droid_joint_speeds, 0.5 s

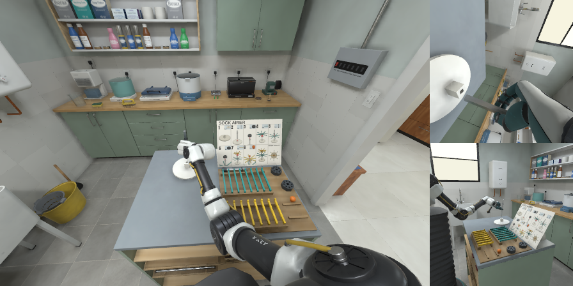R joints 35 -4 79 20 -49 -95, 715 -168 175, 82 -31 -48, 36 93 1, 7, tips 15 35 124, 24 56 125, 6 57 125, -10 42 56, -22 42 51. Torso joints 455. Base. Camera 72 -39 692, 72 -34 -60, -43 -90 0

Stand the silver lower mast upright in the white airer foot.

[-0.02, -0.07, -0.12, -0.08, 0.24, -0.10, 1.00, 0.000, 0.000, 0.000, 0.000, 0.000, 0.000, 0.000, 0.000, 0.000, 0.000, 0.000, 0.000, 0.000, 0.000, 0.000, 0.000, 0.000, 0.000, 0.000]
